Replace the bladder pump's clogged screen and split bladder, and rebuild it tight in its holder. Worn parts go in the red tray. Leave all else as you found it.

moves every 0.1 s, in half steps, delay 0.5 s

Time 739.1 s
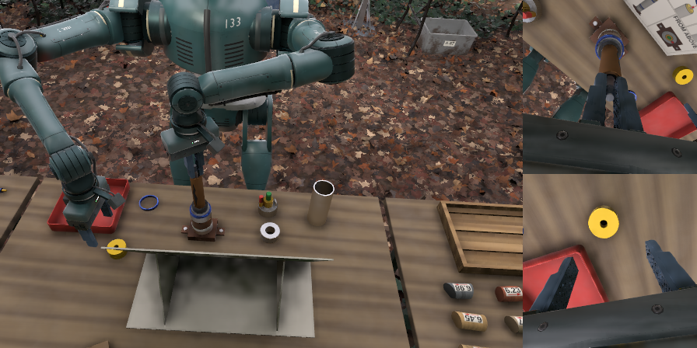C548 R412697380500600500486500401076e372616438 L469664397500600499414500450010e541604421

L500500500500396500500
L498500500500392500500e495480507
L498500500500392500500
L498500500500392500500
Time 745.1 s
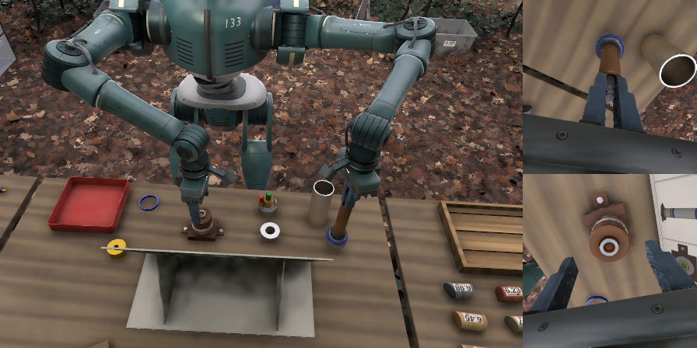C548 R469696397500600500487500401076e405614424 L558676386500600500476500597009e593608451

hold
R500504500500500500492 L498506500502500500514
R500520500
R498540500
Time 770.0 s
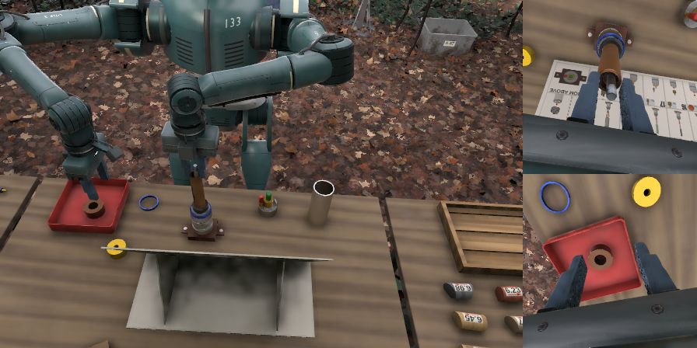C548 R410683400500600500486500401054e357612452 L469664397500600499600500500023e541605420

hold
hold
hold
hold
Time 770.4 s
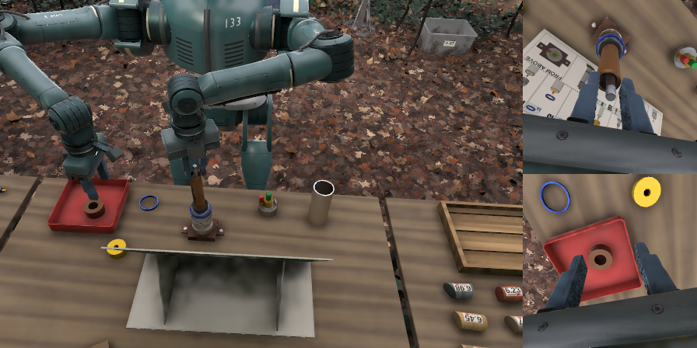C548 R410683400500600500486500401054e357612452 L469664397500600500592500539023e540603421

hold
L498502500500508500500
L498504500500548500500
L498504500500590500500
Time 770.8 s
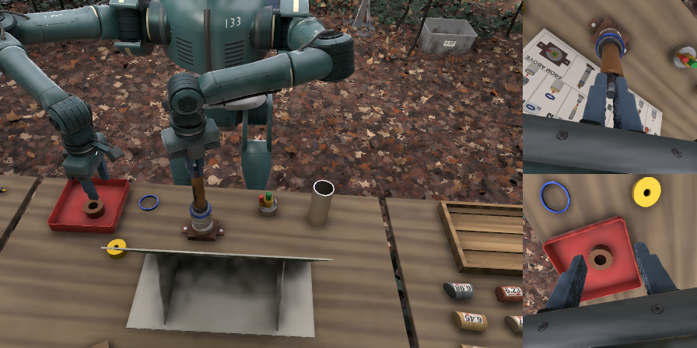C548 R410683400500600500486500401054e357612452 L469664397500600500592500539009e540603421

L500504500500608500500
L500504500502612502500e504512498
L500504500502614502500
L500504500500614500500
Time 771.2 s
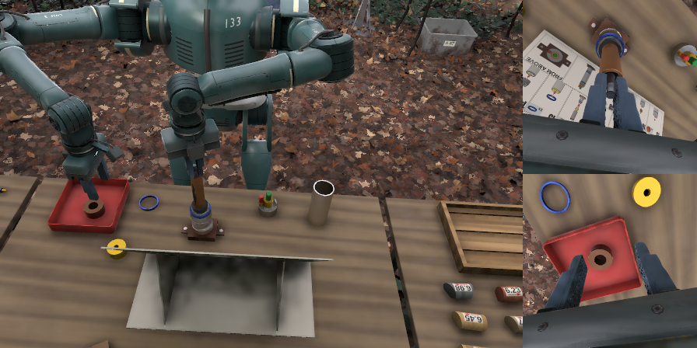C548 R410683400500600500486500401054e357612452 L469664397500600500593500537009e540603421

L500504500500614500500
L500504500502614500500
L500504500502614500500
L502504500502614500500
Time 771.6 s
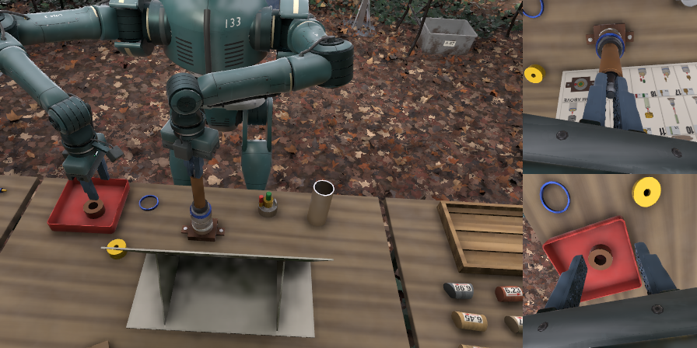C548 R410683400500600500486500401054e357612452 L469664397500600500590500457009e540606420

L502504500502614502500
L502504498502614500500
L500504498500614500500
L500504500500614500500e502506500
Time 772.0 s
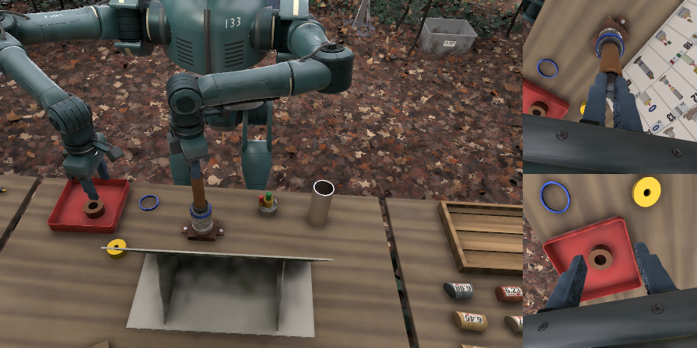C548 R410683400500600500486500401054e357612452 L469664397501600499538499408009e541609419

L500504498500614500500
L500504498500614500500
L500504498500614500500
L500504498500614502500
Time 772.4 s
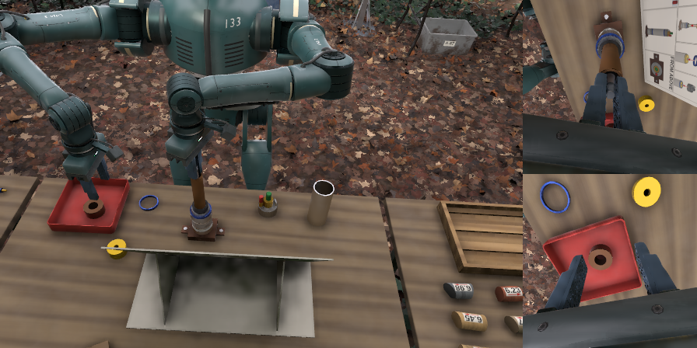C548 R410683400500600500486500401054e357612452 L469664397500600500448500415009e541612419

L500504498500614502500
L500504498500614500500
L500504498500614500500
L500504498500606500500
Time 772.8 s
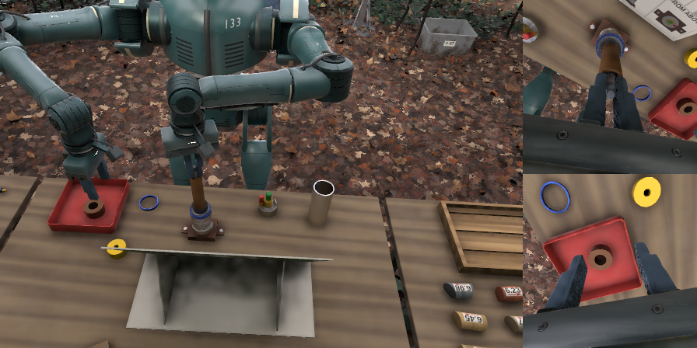C548 R410683400500600500486500401054e357612452 L469664397501600499402500482009e541614419

L500504498500566500500
L500504498500524500500
hold
L500504498500502500500
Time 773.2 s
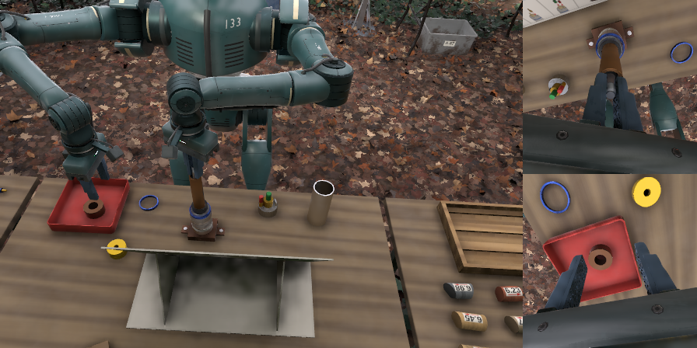C548 R410683400500600500486500401054e357612452 L469664397501600499420501561009e541616418

hold
hold
L500504500500500500514
hold
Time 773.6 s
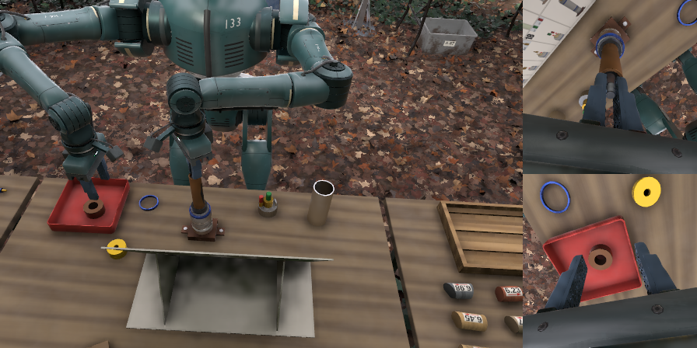C548 R410683400500600500486500401054e357612452 L469664397501600500450501586009e541617418

hold
hold
L502500498500492500500
L500500498500456500500
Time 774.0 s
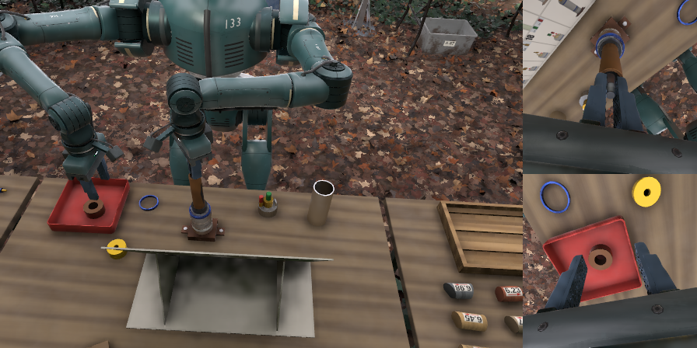C548 R410683400500600500486500401054e357612452 L469664397501600500450501587009e541617418

L500500500498418500500e502488502
L500500500498400500500
L500500500500396500500
L500502500500394500500
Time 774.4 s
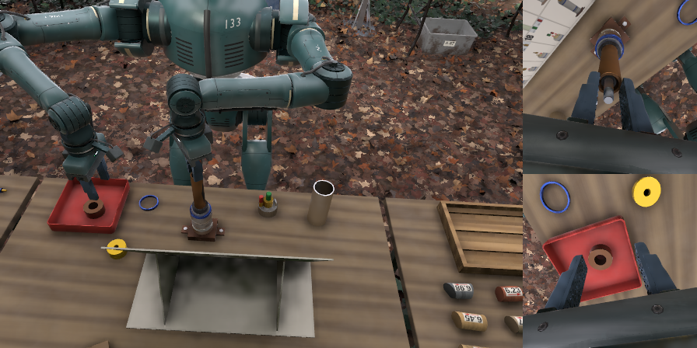C548 R410683400500600500486500401054e357612452 L469665397501600500450501587023e541617418

L500500500498394500500
L500500500498396500500
L500500500500396500500
L500500500500394500500e500486502
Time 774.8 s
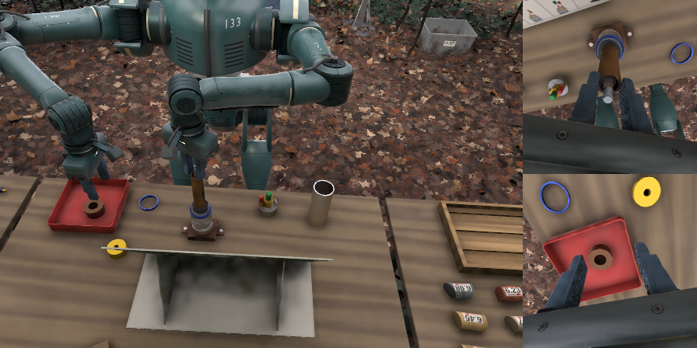C548 R410683400500600500486500401054e357612452 L469665397500600499410501544023e541616418

L500500500500394500500
L500500500500396500500
L500500500500396498500
L500500500498394498500
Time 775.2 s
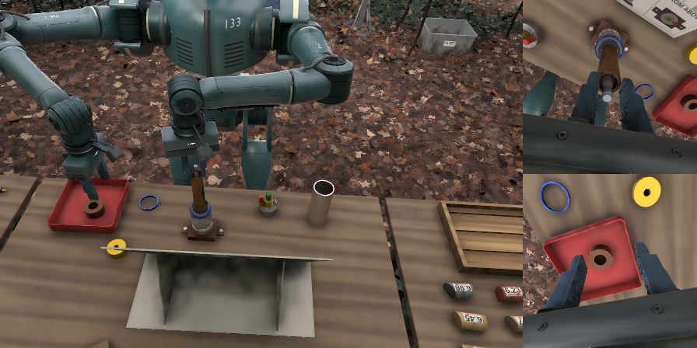C548 R410683400500600500486500401054e357612452 L469665397500600499405500468023e541615418

L500500500498394500500
L500500500500396500500
L500500500500396500500e500484504
L500500500498394500500
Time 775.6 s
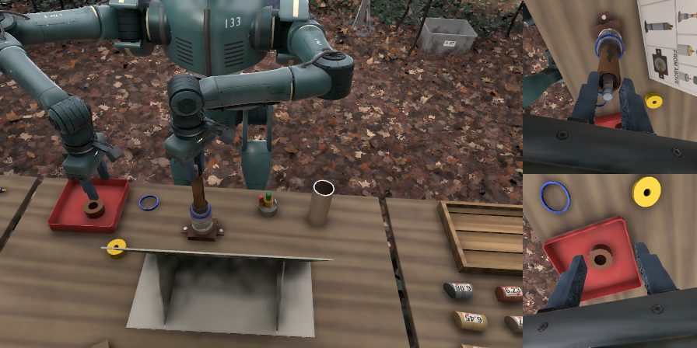C548 R410683400500600500486500401054e357612452 L469665397500600500456500410023e541612419

L500500500498394500500
L500500500500396500500
L500500500500396500500
L500500500500394498500
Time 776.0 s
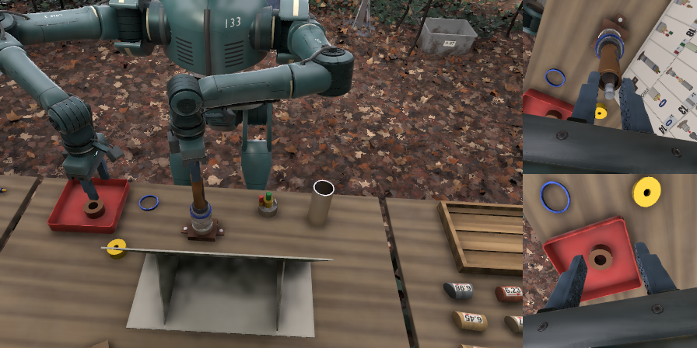C548 R410683400500600500486500401054e357612452 L469665397500600500532500405023e541610419

L500500500500394498500
L500500500498396500500e495480505
L500500500498402500500
L500500500500438500500
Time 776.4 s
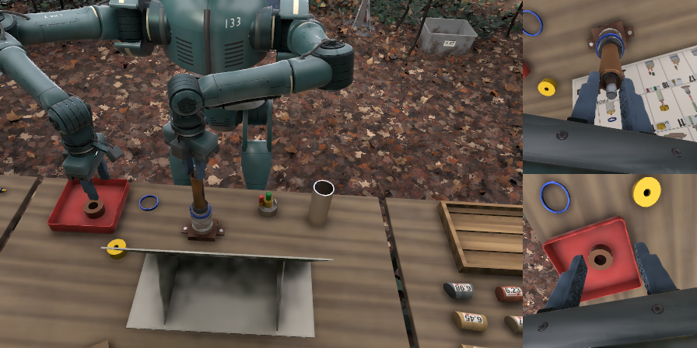C548 R410683400500600500486500401054e357612452 L469665397500600500589500455023e541607420

hold
L500500500500496500500
hold
hold
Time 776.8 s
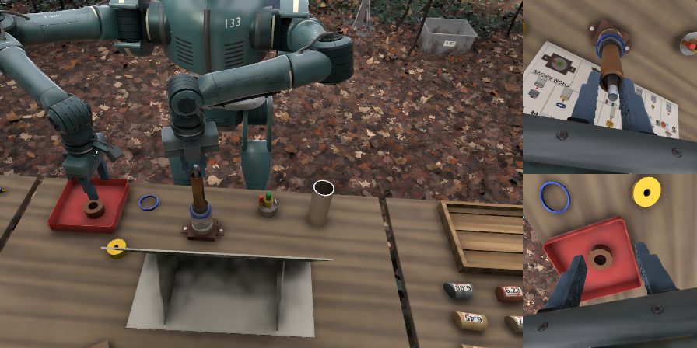C548 R410683400500600500486500401054e357612452 L469665397500600499595500531023e540604421

L500500500500502500477
hold
hold
hold
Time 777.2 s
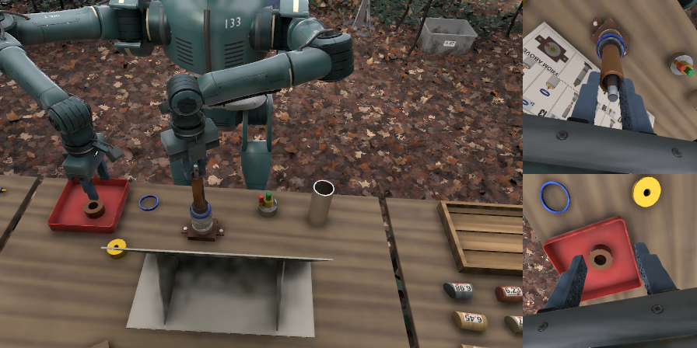C548 R410683400500600500486500401054e357612452 L469665397500600499588500548023e540603421

hold
hold
L500502500500506500500
L500502500500542500500
L500502500500582500500
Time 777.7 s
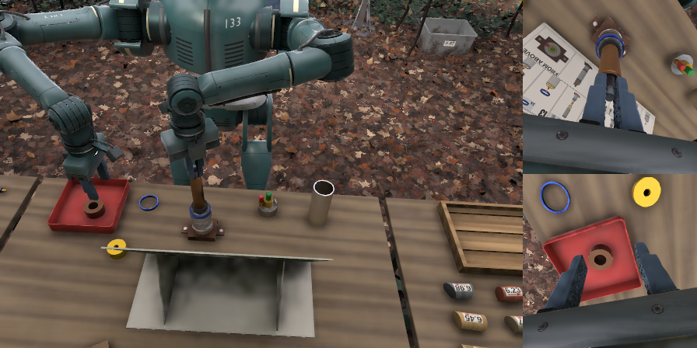C548 R410683400500600500486500401054e357612452 L469665397500600499588500547010e540603421

L500502498502602500500
L500502498502606500500
L500502500500606500500
L500502500500604500500
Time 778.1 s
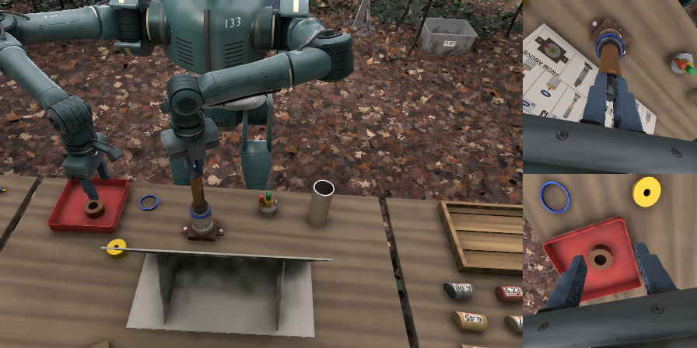C548 R410683400500600500486500401054e357612452 L469665397500600499590500543009e540603421

L500502500502604500500
L500502498502606500500e500508498
L500502500500606500500
L500502500500604500500
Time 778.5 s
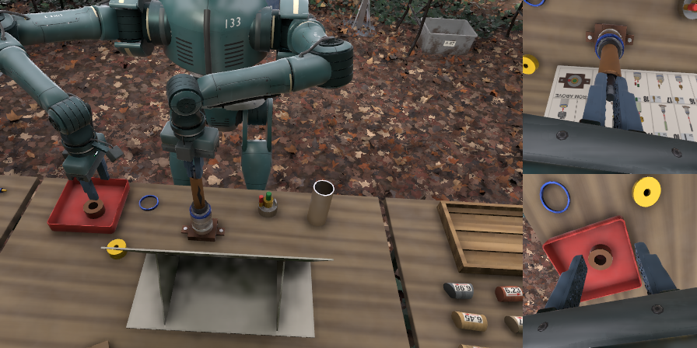C548 R410683400500600500486500401054e357612452 L469665397501600500595499470009e540606420

L500502500502606500500
L500502498502606500500
L500502498500606500500
L500502500500604500500
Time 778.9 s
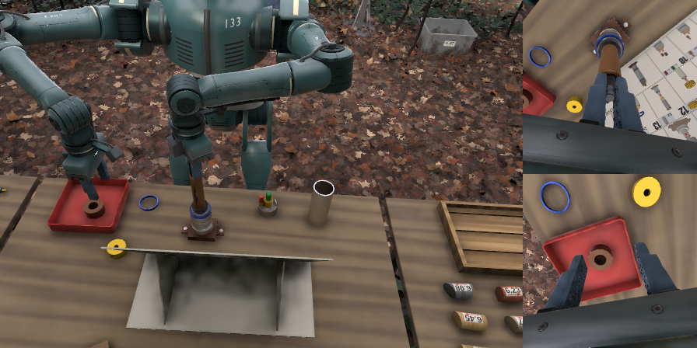C548 R410683400500600500486500401054e357612452 L469665397501600500547499412009e541609419

L500502500500604500500
L500502498502606500500
L500502498502606500500
L500502500500606500500
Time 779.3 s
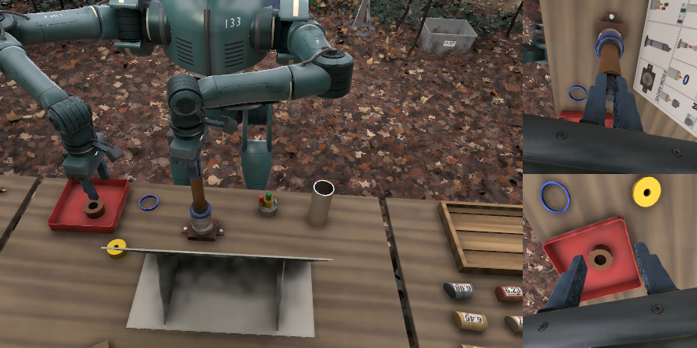C548 R410683400500600500486500401054e357612452 L469665397501600500471500404009e541611419

L500502500500606500500e500502500
L500502500500606500500
L500502500500606500500
L500502498500604500500
